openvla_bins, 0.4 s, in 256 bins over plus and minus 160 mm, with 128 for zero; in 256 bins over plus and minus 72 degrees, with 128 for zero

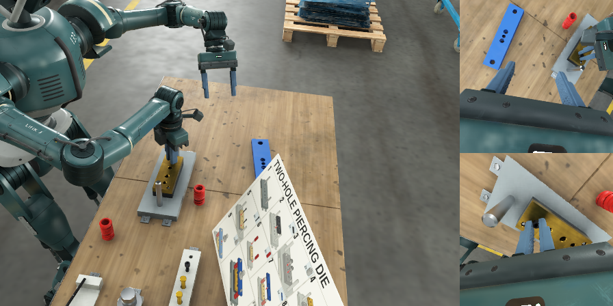R -172 14 1272, -6 75 66, 63 54 -56, 11. L -29 -180 1289, 8 98 16, -97 11 -22, 72. Base. Camera 925, 6 -75 -66

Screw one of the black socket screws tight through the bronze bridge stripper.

128 128 128 127 141 140 0 128 128 128 128 128 128 167 128 128 128
